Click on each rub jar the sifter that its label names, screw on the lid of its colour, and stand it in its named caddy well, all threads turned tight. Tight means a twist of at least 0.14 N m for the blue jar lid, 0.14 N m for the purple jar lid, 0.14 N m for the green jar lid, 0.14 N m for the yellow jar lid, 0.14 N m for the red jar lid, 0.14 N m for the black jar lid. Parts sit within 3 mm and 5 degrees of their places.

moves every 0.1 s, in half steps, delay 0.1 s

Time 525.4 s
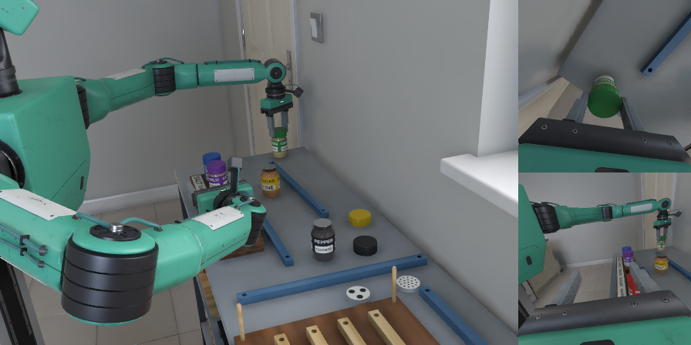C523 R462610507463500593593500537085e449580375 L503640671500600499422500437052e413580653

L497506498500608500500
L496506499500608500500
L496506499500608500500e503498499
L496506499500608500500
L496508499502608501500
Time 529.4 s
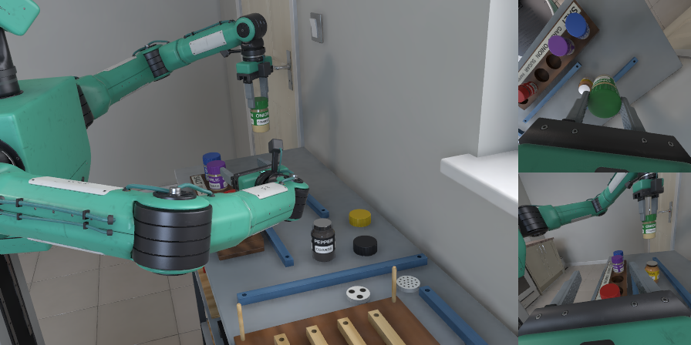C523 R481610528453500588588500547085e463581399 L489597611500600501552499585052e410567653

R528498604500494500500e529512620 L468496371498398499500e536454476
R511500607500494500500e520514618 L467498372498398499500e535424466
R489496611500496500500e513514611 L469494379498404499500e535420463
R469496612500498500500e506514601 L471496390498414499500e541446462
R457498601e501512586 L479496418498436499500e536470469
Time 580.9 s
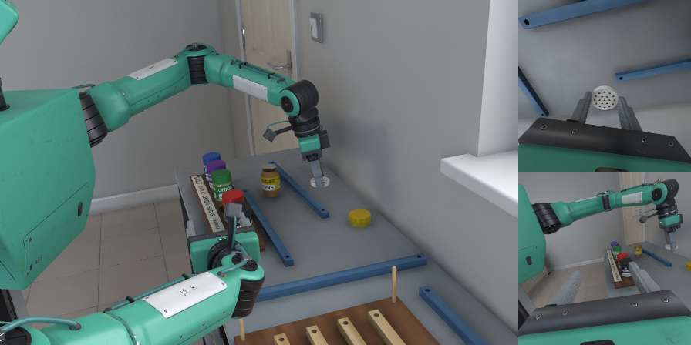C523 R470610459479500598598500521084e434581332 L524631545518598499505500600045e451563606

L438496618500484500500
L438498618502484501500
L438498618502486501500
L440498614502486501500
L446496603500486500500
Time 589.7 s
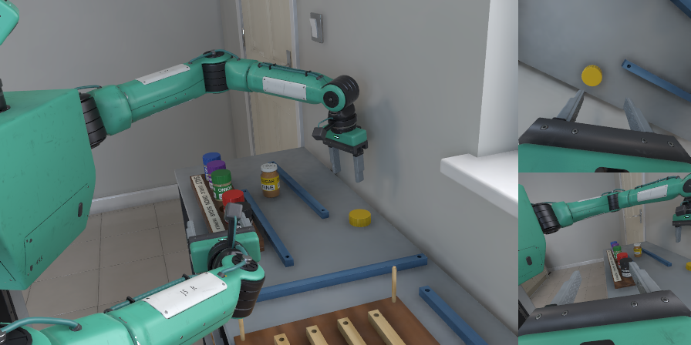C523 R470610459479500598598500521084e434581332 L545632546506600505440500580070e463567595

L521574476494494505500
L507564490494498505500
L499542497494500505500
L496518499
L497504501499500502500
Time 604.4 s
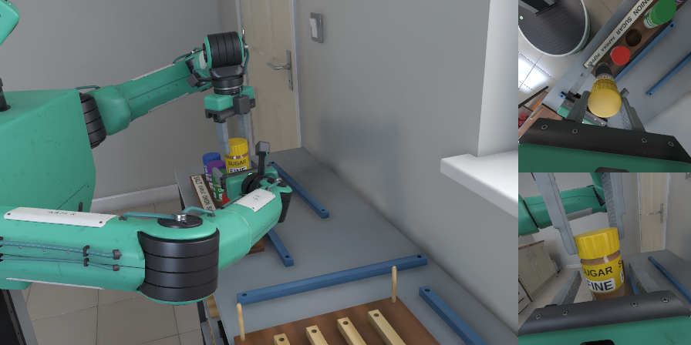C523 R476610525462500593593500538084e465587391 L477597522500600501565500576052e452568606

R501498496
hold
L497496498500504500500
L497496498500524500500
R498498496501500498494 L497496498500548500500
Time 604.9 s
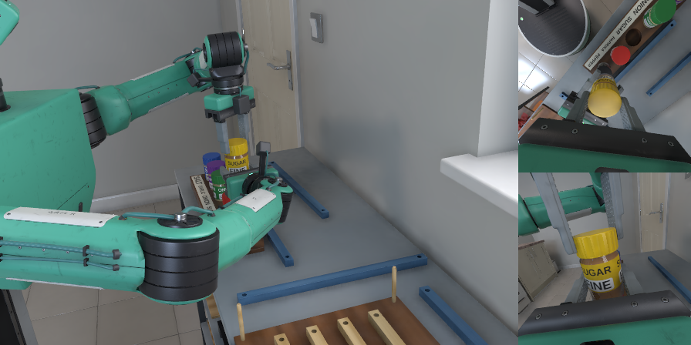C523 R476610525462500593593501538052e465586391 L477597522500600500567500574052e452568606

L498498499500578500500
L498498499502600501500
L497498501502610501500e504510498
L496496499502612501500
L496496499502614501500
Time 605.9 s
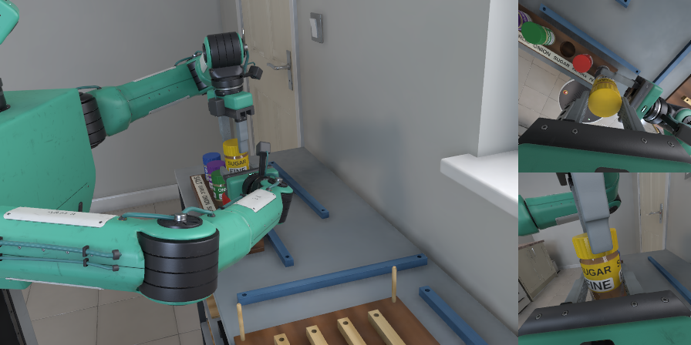C523 R476610525463500593593500537052e465586390 L477597522500600500554500416052e453570605

L497498501502614501500
L497498498502610501500e502498497
L497496498502598501500e497486501
L495496497500582500500
L496498499500550500500
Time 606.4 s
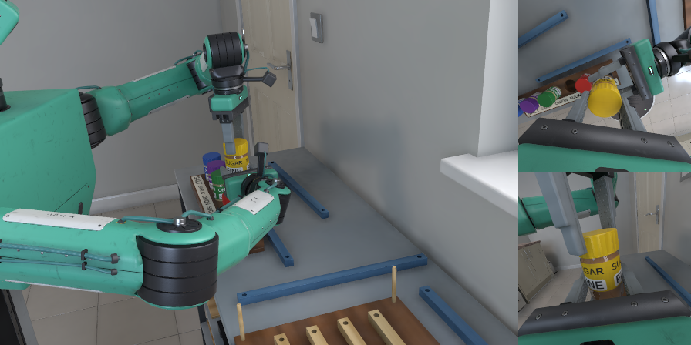C523 R477610525466500594594500534053e465587389 L478597522500600500467500406052e453570605

R494496498502492501505
R496498499501492503492
R497498498500494500504
hold
hold
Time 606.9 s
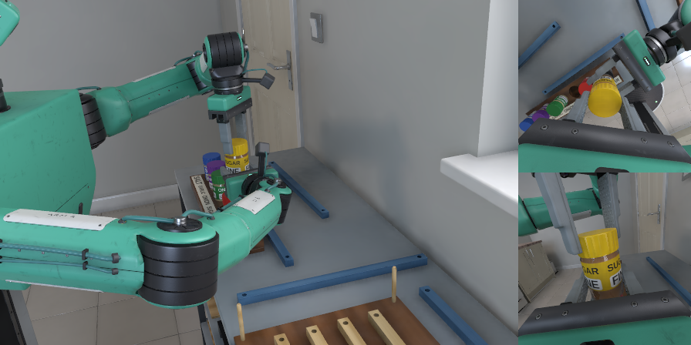C523 R476610525464500593593500536052e465587390 L478597522500600500454500411052e453570605

hold
R497496498500496500532
hold
hold
hold
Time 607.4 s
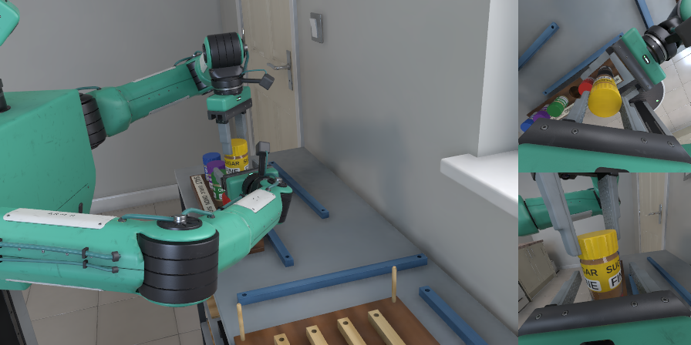C523 R476610525463500593593500537084e465587390 L477598522500600500452500412052e453570605

R498498492
R504498481
R512498457 L495496504
R522498430 L491496516
R524498405500502500500e482488427 L483496539500502500500
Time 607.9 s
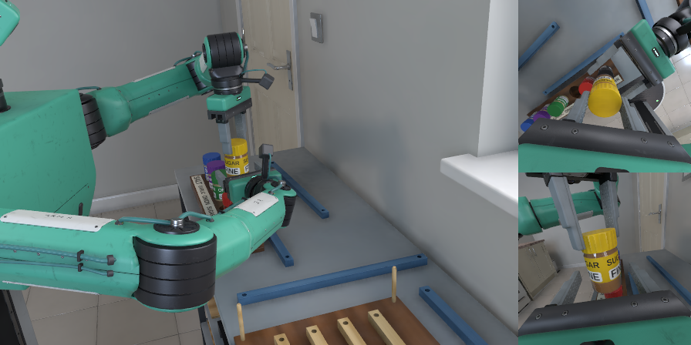C523 R478610519463500593593500537084e465586387 L477598523500600500452500412052e453570606

R519498384500504500500e475486413 L471496567
R503498376500506500500e463486395 L461496595500502500500
R481500375500510500500e450496383 L454496612503504499500
R466498384500512500500e444496388 L455498615503504499500
R458498398500512500500e440494397 L460502601500504500500
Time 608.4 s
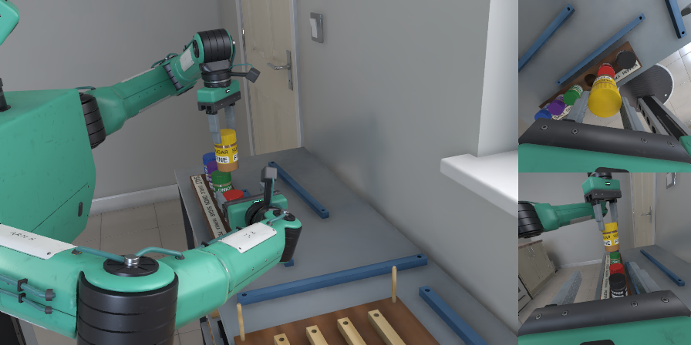C523 R479610489469500595595500531084e456584362 L469598545500600500450500413052e432572620

R460498424500510500500 L467520579
R470498452502506501500 L481544552
R483500476502504501500 L491554528
R492500490 L496546509
L497528501
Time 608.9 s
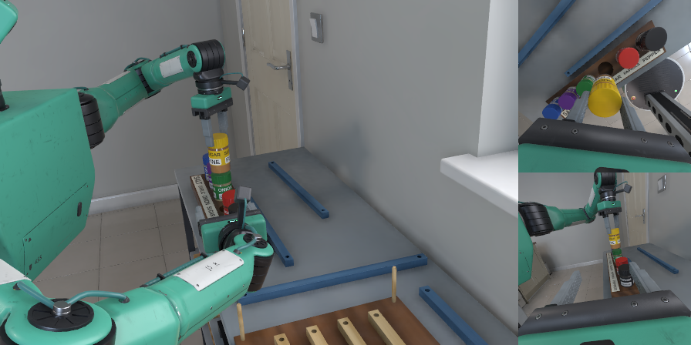C523 R472610474476500597597500524084e444584343 L463607560500600500449500414052e406575628

L497510498
R498498499
hold
L498496499
L505502493
L515514486
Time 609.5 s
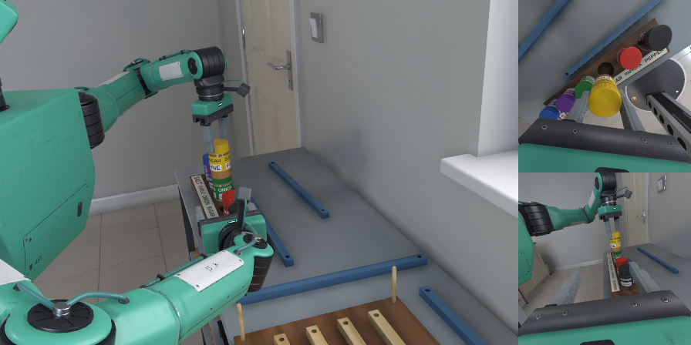C523 R472610474476500597597500524084e444584343 L463610560500600500449500414052e404575628

L516532484
L507552490500502500500
L499564497
L497568498
L497558498
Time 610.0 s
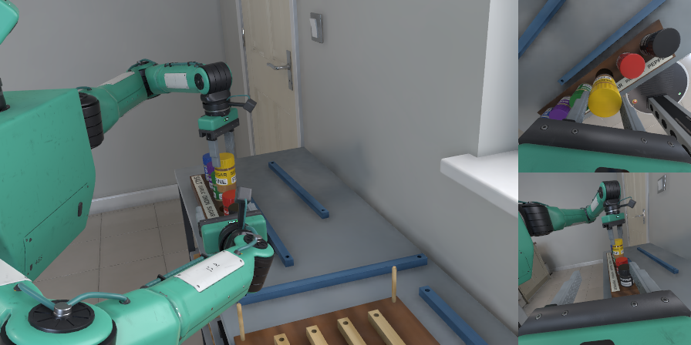C523 R472610474476500597597500524084e444584343 L466621558500600500449500414052e407576628

L497540498
L497524498
L498512499
L498510499
L498512499
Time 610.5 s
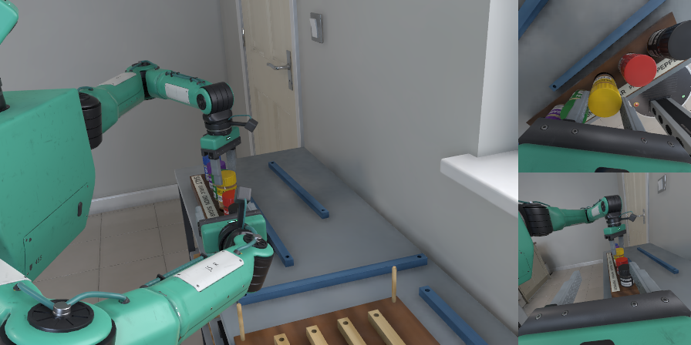C523 R472610474476500597597500524084e444584343 L465631558500600500449500414052e406576628

L498510499
hold
hold
hold
hold
L497508498
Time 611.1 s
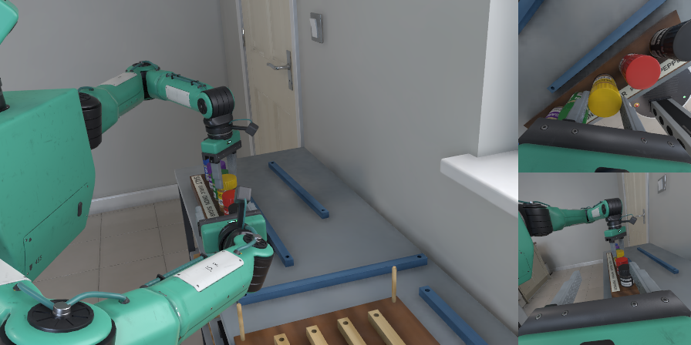C523 R472610474476500597597500524084e444584343 L466634558500600500449500414052e406576628

L497518498
L497518498
L498510499500500500512
hold
hold
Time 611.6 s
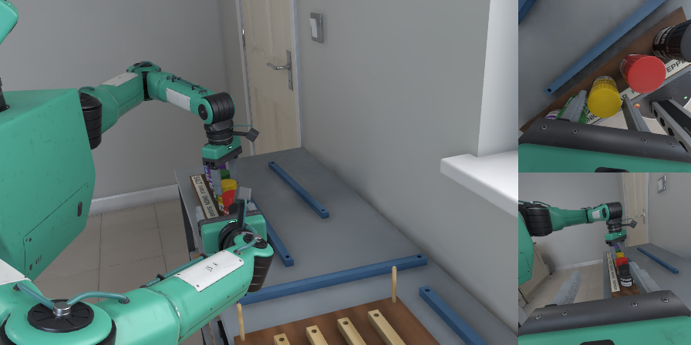C523 R472610474476500597597500524084e444584343 L466638558500600500449500414064e406576628

hold
L498496499
L498484499
L497468498
L489440495
L480418494
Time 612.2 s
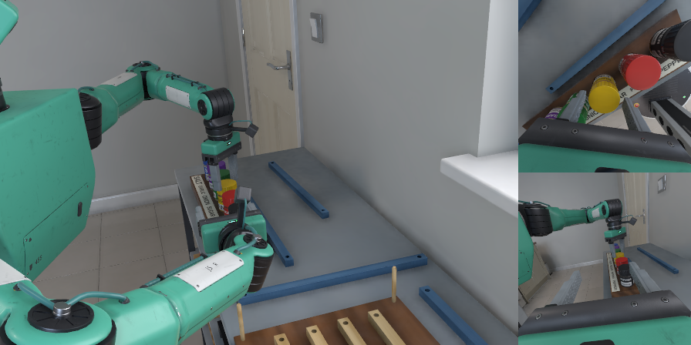C523 R472610474476500597597500524084e444584343 L465633558500600500449500414064e406576628

L463408487
L451412483
L455432484
L467454487
L483476493
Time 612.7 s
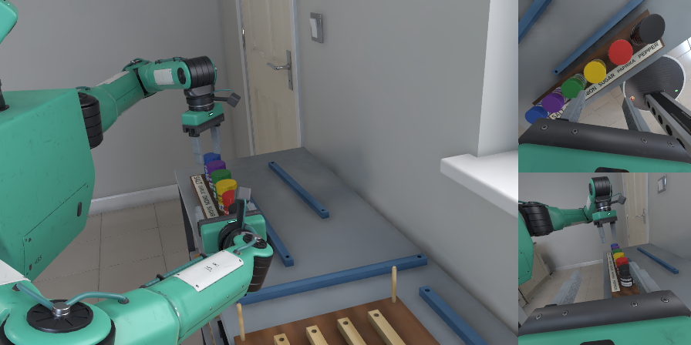C523 R472610474476500597597500524084e444584343 L456613555500600500448500414064e404575629

hold
hold
hold
hold
hold
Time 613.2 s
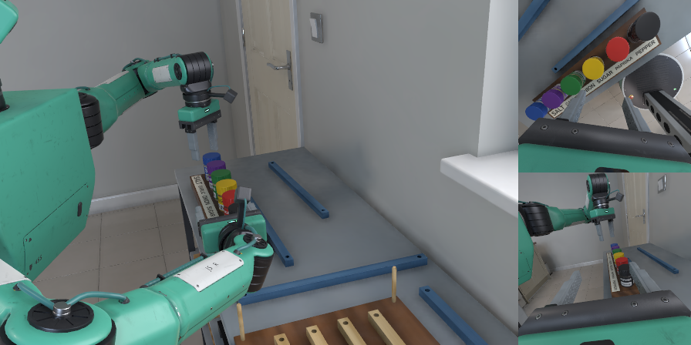C523 R472610474476500597597500524084e444584343 L455611554500600500448500414064e404575629

hold
hold
hold
hold
hold
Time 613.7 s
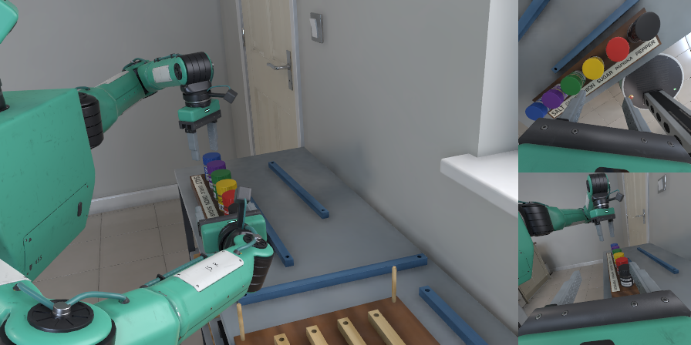C523 R472610474476500597597500524084e444584343 L455611554500600500448500414064e404575629

done
